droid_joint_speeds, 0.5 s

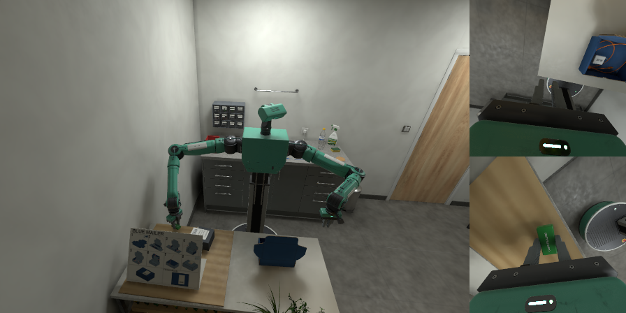R joints 68 78 -105 90 -95 54 -53, 461 -585 938, 0 0 -100, -92 39 0, 31. L joints 62 64 -64 106 82 -98 42, 528 384 1142, -9 0 -100, 5 -100 0, 16. Torso joints 851. Base. Camera 1514 -89 2122, -87 -8 -49, -10 99 2

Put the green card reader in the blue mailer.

[0.16, -0.08, 0.13, 0.51, -0.26, 0.40, 0.44, 0.77, 0.00, 0.00, 0.00, -0.01, 0.00, 0.00, 0.00, 0.86, 0.000, 0.000, 0.000, 0.000]
